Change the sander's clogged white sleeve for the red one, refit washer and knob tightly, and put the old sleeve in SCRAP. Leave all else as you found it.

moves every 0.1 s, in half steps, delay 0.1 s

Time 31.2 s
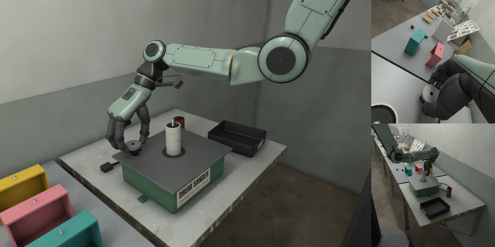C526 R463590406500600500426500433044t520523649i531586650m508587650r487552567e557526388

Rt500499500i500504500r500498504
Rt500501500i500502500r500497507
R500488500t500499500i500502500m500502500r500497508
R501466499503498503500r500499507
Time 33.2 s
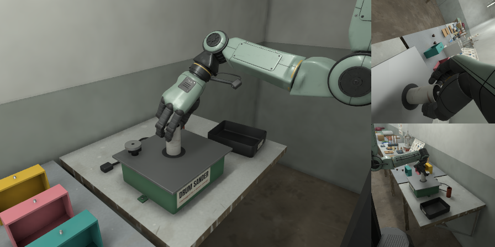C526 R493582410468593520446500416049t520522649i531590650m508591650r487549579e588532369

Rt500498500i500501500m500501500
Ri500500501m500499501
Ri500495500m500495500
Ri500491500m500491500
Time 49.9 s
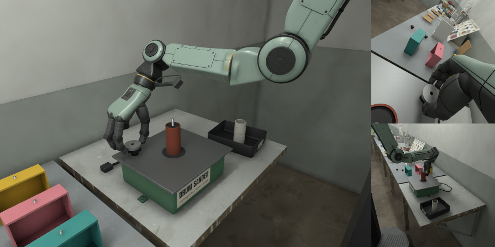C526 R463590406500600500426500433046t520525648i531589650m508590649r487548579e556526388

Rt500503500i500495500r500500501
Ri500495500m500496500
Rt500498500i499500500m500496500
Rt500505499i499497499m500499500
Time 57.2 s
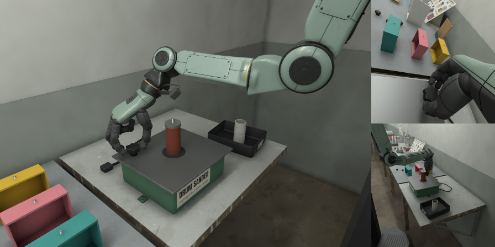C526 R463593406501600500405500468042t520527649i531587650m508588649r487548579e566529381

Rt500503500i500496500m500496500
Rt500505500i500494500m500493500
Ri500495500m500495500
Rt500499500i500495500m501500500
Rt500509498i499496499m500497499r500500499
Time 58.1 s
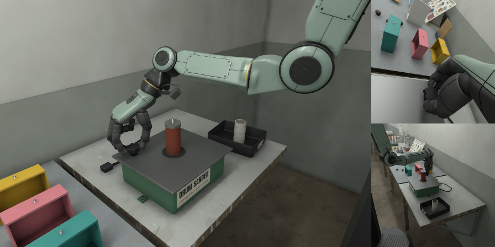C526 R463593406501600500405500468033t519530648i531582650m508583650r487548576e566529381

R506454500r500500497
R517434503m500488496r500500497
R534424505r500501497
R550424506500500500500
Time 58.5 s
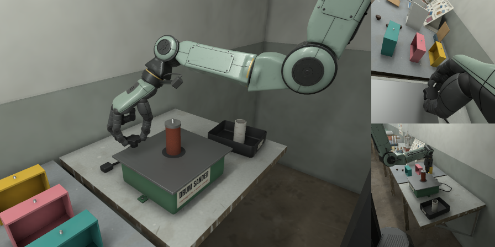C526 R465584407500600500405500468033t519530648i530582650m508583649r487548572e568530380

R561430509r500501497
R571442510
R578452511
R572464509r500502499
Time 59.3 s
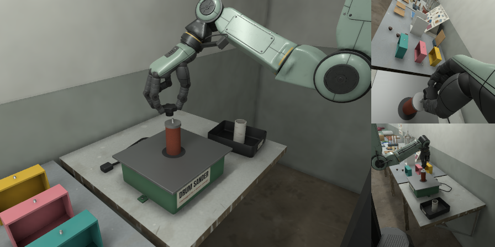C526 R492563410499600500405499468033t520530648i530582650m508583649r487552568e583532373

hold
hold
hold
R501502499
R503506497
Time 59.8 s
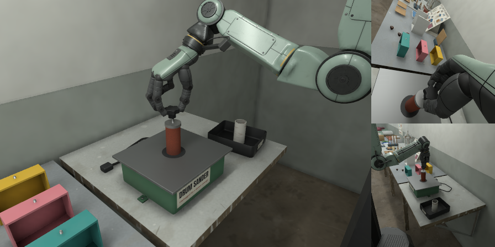C526 R493564410500600500405500468033t520530648i530582650m508583649r487552568e584532373

R503510497
R501512499
R500512500
R500510500500504500500
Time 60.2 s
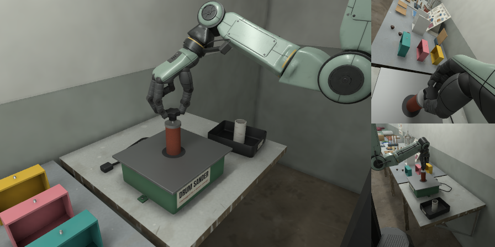C526 R493566410500600500405500468033t520530648i530582650m508583649r487552568e584532372

R500506500500528500500
R500504500500554500500
R500504497500564500500
R499504499500564500500
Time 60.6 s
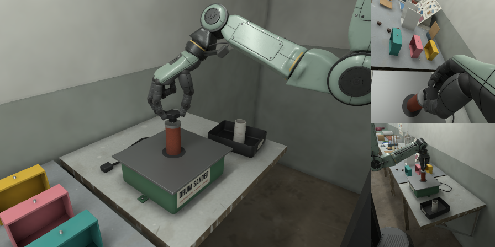C526 R493567410500600500401500488033t519530648i530582650m508582649r487552568e589532369

R499504499500560500500
R499504499501556501500
R499504499501556499500
R499504499501556499500
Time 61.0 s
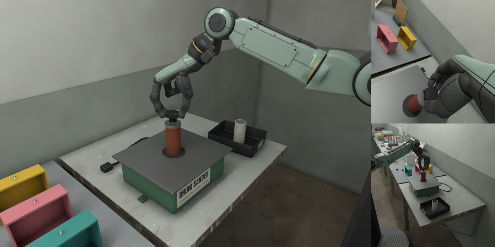C526 R493567410499600500406500534033t519530648i530582650m508582649r487552568e597531365

R499504499500556500500
R499504499500556500500
R499504499500558500500
R497504500500562500500
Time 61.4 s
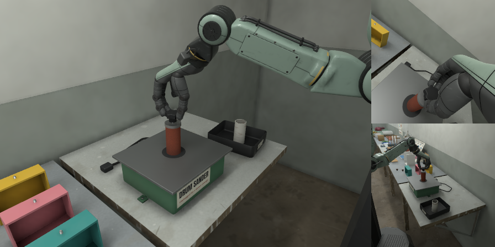C526 R493567410500600500428500570033t518530648i530582650m508583649r487552568e597531367

R497504500500566497500
R497504500500568497500
R497504500499574499500
R497504500499582499500
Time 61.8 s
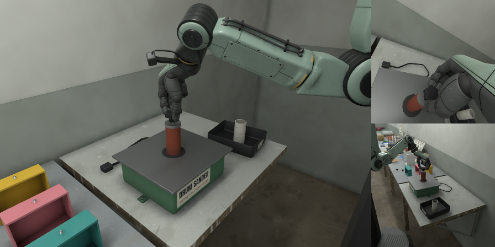C526 R493568410500600500470500595033t518530648i530582650m508583649r487552568e588532370

R497502500500566497500
R497498500500532497500
R497496500
hold
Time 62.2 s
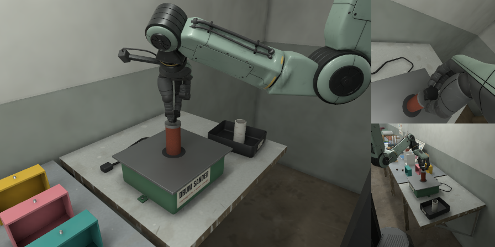C526 R492567410500600500514500599033t518530648i530582650m508583649r487552568e576531371

hold
Rt502513497i499494498m500494498
Rt499500500i500499500m500499500
Ri500501500m500501500
Rt500499500
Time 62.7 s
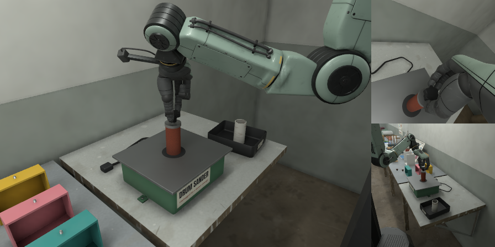C526 R492567410501600500514500599036t518529648i530583650m508584650r487552568e575531371

R499498499i500501500m500501500
Rt501499500i500501500
Rt501495500i500505500m500504500r500500501
Rt501496500m500505500r500498505
Rr500499506
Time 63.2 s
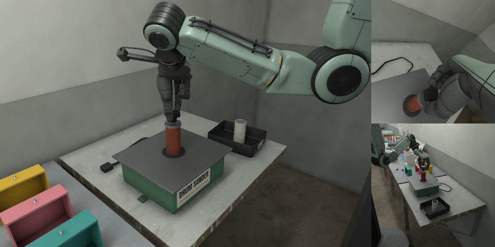C526 R492567410500600500514500599043t518525648i530587650m508587650r487552569e575531372

Rt501499500m500501500r500499506
R521500507500494500500m500499500r500499506
R554498519500480500500r500498505
R556496543501470501500
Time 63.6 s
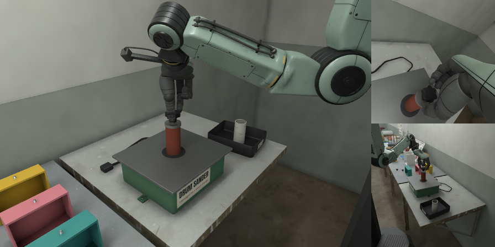C526 R495567411500600500510500599047t519523648i530589650m508589650r487549577e577532371

R527496576501468501500r500500502
R494500552500470500500r500500501
R471502481500470500500
R454502439501468501500
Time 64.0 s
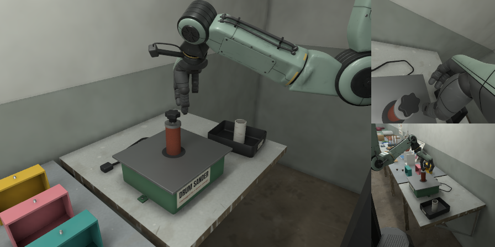C526 R499566421500600499486501599047t520523648i530589650m508589650r487549580e587532370

R441500446501468501500
R433500480501470501500t507500501
R431502520500470500500t508503501
R450502546499470501500t506506500
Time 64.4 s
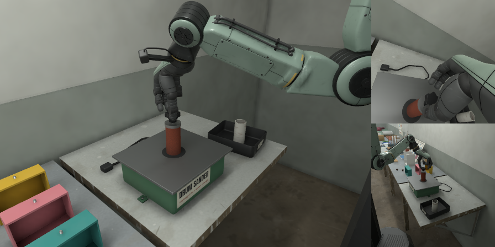C526 R487567412501600501462500593052t518518649i530589650m508589650r487548580e585532371

R487500560499470501500t502509500
R525498549500468503500t499508499
R553500523501468501500t495505499
R556502488501470501500t493500500
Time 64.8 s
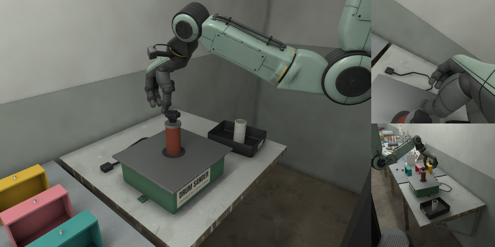C526 R486566423500600500441500581040t526530648i530589650m508589650r487548580e584532372

R542504454500468500500t493494501
R510504435500468500500t497489502
R475504431500468500500t502486502
R445504450499468499500t509490502
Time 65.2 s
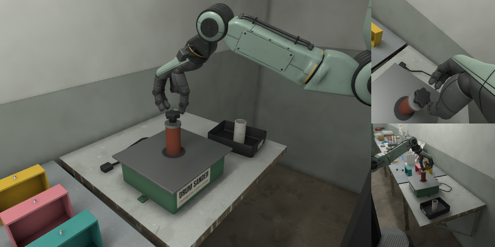C526 R492566414500600501423499564045t509525648i530589650m508589650r487548580e595532367

R428502486497470500500t511498501
R438502521499470501500t508505500
R466502550499470501500t504509499
R502500555499468501500t499510499
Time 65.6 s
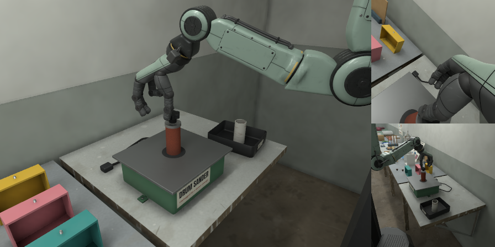C526 R479567411500600500410500544054t527516649i530589650m508589650r487548580e587532370

R539500543500468500500t494506499
R561502512500468500500t491499500
R563504472500468500500t491492501
R541504443500468500500t495487502
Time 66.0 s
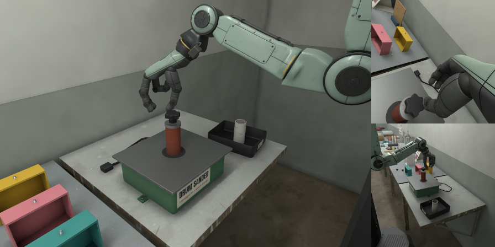C526 R487567418499600500402499521035t519535646i530589650m508589650r487548580e586532371

R507504423499468499500t502486503
R472506431499468499500t508492502
R444506460499468499500t510500501
R439504497499468499500t507506500
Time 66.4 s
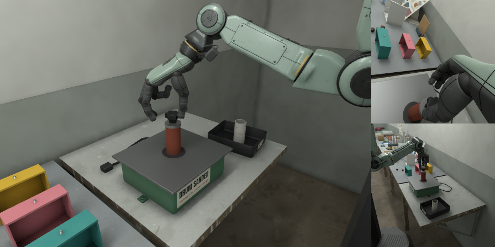C526 R487567404500600501400500497057t517513649i530589650m508589650r487548580e590532369

R450502532499468501500t502511500
R480500553499468501500t495512500
R519500558500468500500t489506500
R552502536499468499500t490498500
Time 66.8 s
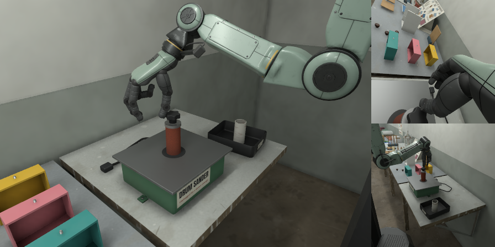C526 R479567410500600500404500473039t527531648i530589650m508589650r487548580e577531376

R571504502499468499500t493491501
R563504463500468500500t497489501
R538504434499468499500t503489501
R503502428497468497500t507496501
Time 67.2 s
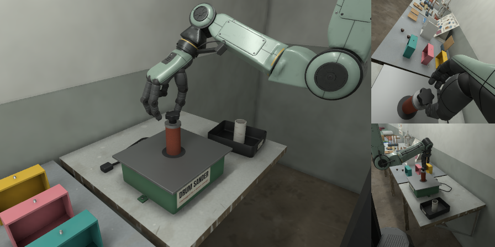C526 R491567409499600501413499451050t511520648i530589650m508589650r487548580e580532376

R466502443499468499500t509504500
R446502473499468499500t506510500
R442502511499468499500t499514499
R461500543500468500500t493510499
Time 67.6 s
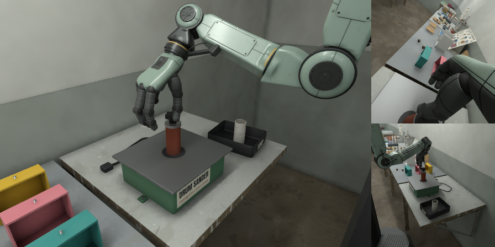C526 R485568398500600500427500431049t530521649i530589650m508589650r487548580e575531378

R497500561500468500500t490502500
R534502555497466500500t491496500
R566502533497468500500t495491501
R565500513500476500500t499490501
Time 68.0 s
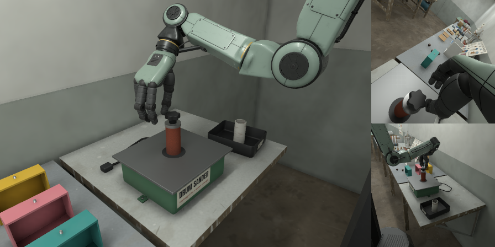C526 R485568409499600500447499415037t515533647i530589650m508589650r487548580e565528386

R537500499t505491502
R510500496500496497500t506495501
Rt504498501
Rt502501500
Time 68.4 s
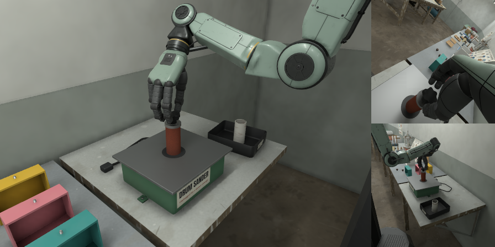C526 R492567409499600500454500411049t518521649i530589650m508589650r487548580e567529386

Rt501503500
hold
R503500500
R501500501
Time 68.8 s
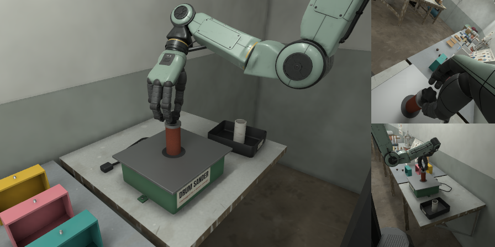C526 R492568409500600500454500411047t519523649i530589650m508589650r487548580e567529386

hold
hold
R503504503
R504506504t500502500i500498500m500498500
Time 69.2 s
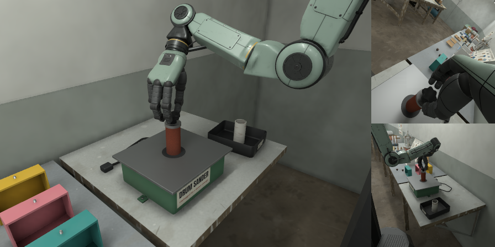C526 R492568410500600500454500411047t519523649i530589650m508589650r487548580e567529386

Rt500505500i500494500m500494500
Rt500508500i500491500m500491500
Ri500494500m500495500
Rt500499500i500499500m500494500
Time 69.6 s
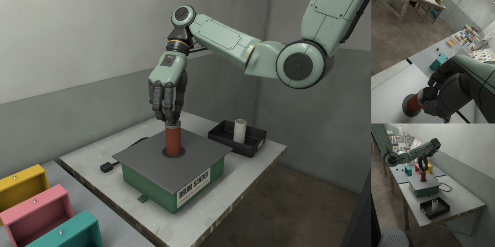C526 R493568410500600500454500411036t519528649i531584651m508582650r487548580e567529386

Rt501512497i499493498m500494498r500500499
Rt502526492i498486496m500489495r500500496
Rt503537488i498481495m499484493
R499500501500508500500t502530491i498485496m499487495r500500496
R499500501500540500500t502528491r500500497
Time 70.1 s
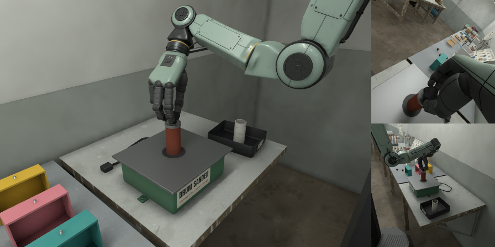C526 R493569410500600500453500412033t520530648i531582650m508581650r487548576e567529386

R499500501500576500500t503529491r500500497
R499500501501590501500t503531490i498484495m500486494r500500497
R499500501501590501500t503529491i498485496m500487495r500501497
R499500501501582501500
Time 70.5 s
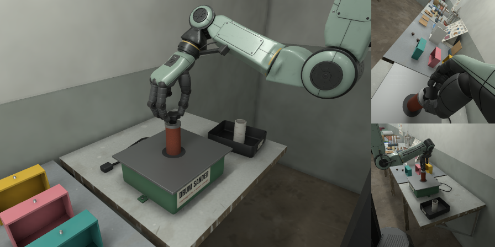C526 R493569410500600500414500450033t518530648i531581650m509581650r487549572e578531378

R499500501501574501500t506527492i498486496r500501497
R499500504500568500500t507526493i498487497
R499498504500562500500t509525493i498488497m498487495r500501498
R499500504503560500500i497489497r499502499
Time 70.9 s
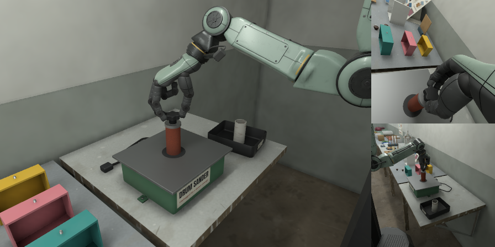C526 R493569410500600499400500502033t514530648i532580650m509582650r487550569e590532368

R501500504503558500500t511524493
R501498504500558500500t511524494i497490497m499488496r500501499
R500500500500558500500t512523494
R499498496500556500500t512523494i498489497m500492497
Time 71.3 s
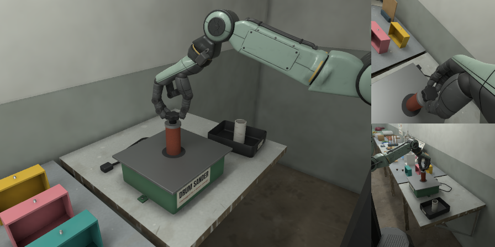C526 R493569411500600500411500545029t514531648i531580650m507578648r486552567e597531365

R499498496500556500500t514523494m500495498
R497500494501560499500t517521495
R496498496500560497500
R497498497499552499500t521518496i497490497
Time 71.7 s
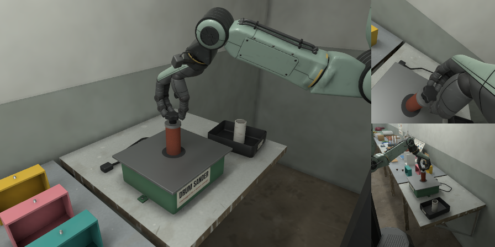C526 R493569411499600500437499578027t509533647i532580650m508578648r487552567e598531367

R497498497500530500500t521516497i497491498m500495499
R496498496t521515497m500496499
Rt520514497i496492498
Rt520513498m500497499
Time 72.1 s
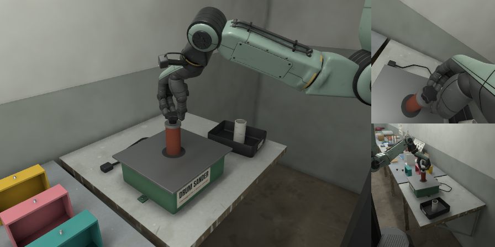C526 R493569411499600501451499587027t508532647i532580650m508578649r487552567e595532369

R496498496497516497500t519512498i497493498
R496500496497544497500i498492498
R494500494499568499500m499497499
R491498492499562499500t512512498i499493498m500497499
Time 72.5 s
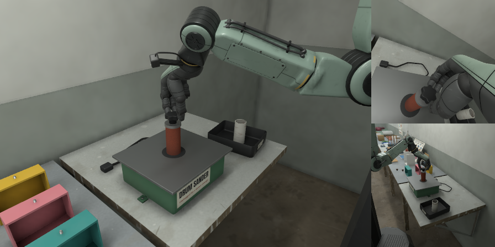C526 R494569411499600500471500596026t509533647i530581650m508577648r487552567e591532370

R486498492499532499500t512511498i500493498
Rt513513498i499490498m500496499
Rt514511499i499491498
Rm500497500
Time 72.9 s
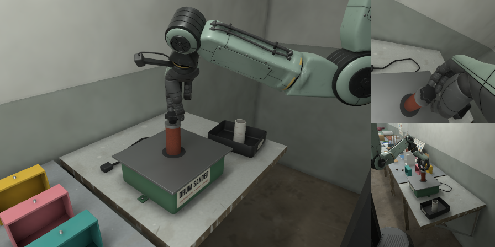C526 R495569411500600501491499600021t506537646i531579650m508574648r487552567e585532371

Rt513509499i499493498m500499500r500500501
Rt511501501i500499500m500505501r500498505
Rt513490502i500507500m501513501r500497508
Rt512486503i500510500m501515502r500499507
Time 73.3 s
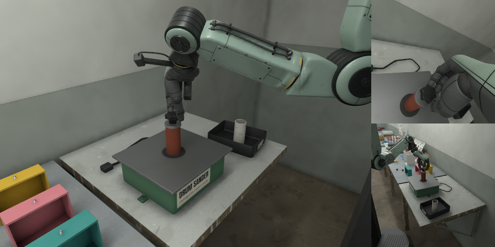C526 R495569411500600501491499600023t505536646i531580650m508576648r487550570e584532371

Rt515486503i500509500r500499507
Rt512492501r500499505
Rt503498500i500501500
R504500501t499501500
